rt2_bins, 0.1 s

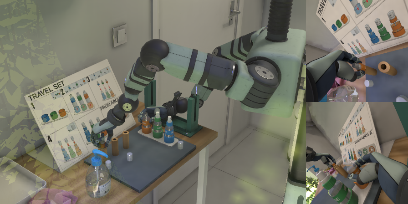R 514 -25 68, -6 100 -3, 100 6 0, 24, tips 13 21 104, 18 58 105, 6 58 105, -8 34 50. L 580 221 93, 0 1 -100, -94 -33 0, 15, tips 12 -26 104, 21 -55 105, 5 -53 104, -8 -35 48. Base. Camera -63 1332 953, 33 -81 -48, -93 -37 0

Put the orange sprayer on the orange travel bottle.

0 128 128 128 128 128 128 225 128 128 128 128 128 128 128 128 128 128 128 128 128 128 128 128 128 128 255 128 127 128 128 129 128 128 128 128 128 127 127 128 128 128
